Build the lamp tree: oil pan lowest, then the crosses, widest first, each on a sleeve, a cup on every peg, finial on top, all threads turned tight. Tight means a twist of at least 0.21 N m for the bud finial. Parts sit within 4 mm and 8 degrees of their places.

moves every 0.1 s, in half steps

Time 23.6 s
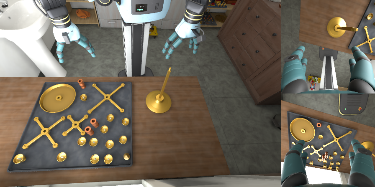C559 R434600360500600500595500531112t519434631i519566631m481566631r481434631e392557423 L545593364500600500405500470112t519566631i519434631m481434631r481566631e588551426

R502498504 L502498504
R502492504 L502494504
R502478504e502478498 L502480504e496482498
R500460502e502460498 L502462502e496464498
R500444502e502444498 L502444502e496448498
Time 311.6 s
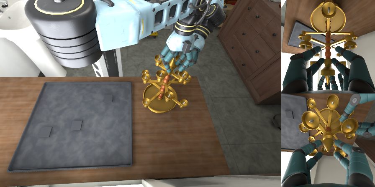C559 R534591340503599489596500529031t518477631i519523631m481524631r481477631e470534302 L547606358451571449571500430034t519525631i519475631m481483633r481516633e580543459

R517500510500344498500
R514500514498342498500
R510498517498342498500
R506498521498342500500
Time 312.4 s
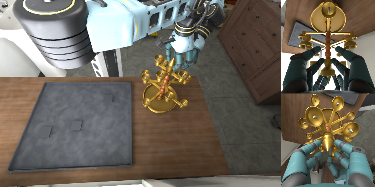C559 R537591346510599505455500589031t518477631i519523631m481524631r481477631e468534301 L547606358451571449571500430034t519525631i519475631m481483633r481516633e580543459

R486500516500364498500
R486500512500386498500
R489498507500416500500
R489498505500440500500
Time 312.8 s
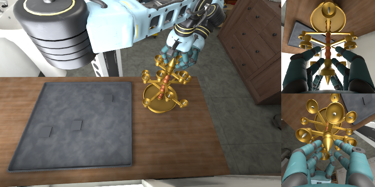C559 R536591348506599510414500551031t518477631i519523631m481524631r481477631e468534301 L547606358451571449572500430034t519525631i519475631m481483633r481516633e580543459

R492498503500464500500
hold
hold
R498500500
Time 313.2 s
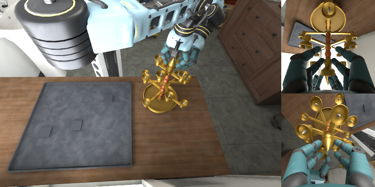C559 R535591348505599511407500537031t518477631i519523631m481524631r481477631e468534301 L547606358451571449572500430034t519525631i519475631m481483633r481516633e580543459

R498500500
hold
Rt500506500i500495500m500494500r500505500
Rt500510500i500490500m500490500
R498500500500502500500t500505500i500496500m500495500r500505500
Rt500499500i500501500m500495500r500505500
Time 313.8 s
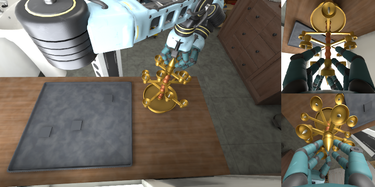C559 R535591348505599511407500537023t518481632i519520632m481517631r481481631e468534301 L547606358451571449571500430034t519525631i519475631m481483633r481516633e580543459

R498500502500504500500m500497500r500505500
R498500502500506500500t500507498i500491498m500493498r500507498
R498500500500510500500t500519492i500473488m500477488r500523488
R498500500500520500500t500529486i500460476m500465476r500535477
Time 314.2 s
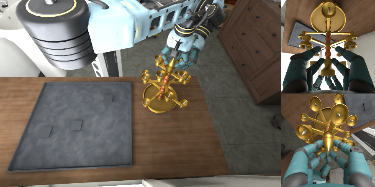C559 R535591348505599511408500540020t518482631i519518631m481508628r481491628e468534301 L547606358451571449571500430034t519525631i519475631m481483633r481516633e580543459

R500498498500534500500t501531483i500457471m500467475r500532476
R502496496500558500500
R505496493500582500500i500458471
R505496489500610500500m500471478e500492500
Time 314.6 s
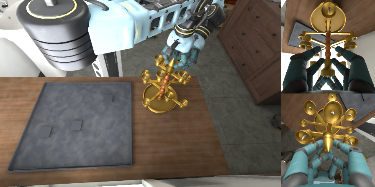C559 R536592348507599510423500563018t519483630i519517631m481504626r481494627e468535301 L547606358451571449571500430034t519525631i519475631m481483633r481516633e580543459

R506496485500630500500e500492500
R502496482500642500500e502488500
R500496480498648500500
R494496479498652500500
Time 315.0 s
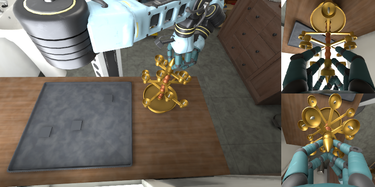C559 R538592345512599502485500599018t519483630i519517631m481504627r481494627e468533301 L547606358451571449571500430034t519525631i519475631m481483633r481516633e580543459

R490496481500652500500
R486496482500652500500
R482496484500652500500e511500505
R479496487500652500500e511500505
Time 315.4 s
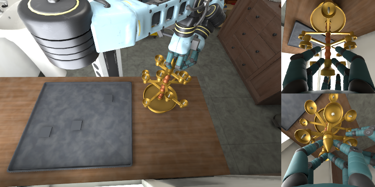C559 R537592341510599494555500583018t519483630i519517631m481504627r481494627e469534301 L547606358451571449571500430034t519525631i519475631m481483633r481516633e580543459

R477496491500652500500e511500505
R476496497500652500500e515504508
R476496501500652502500e513502506
R475496505500652502500
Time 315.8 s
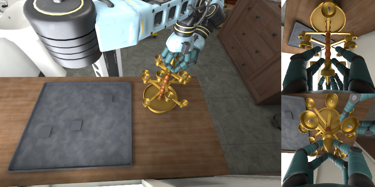C559 R533592339501599488600500504018t519483630i519517631m481504627r481494627e470534302 L547606358451571449571500430034t519525631i519475631m481483633r481516633e580542459

R477496509500650500500
R480496512500636500500
R484496512500620500500 L494500501
R488496513500600500500 L494500503
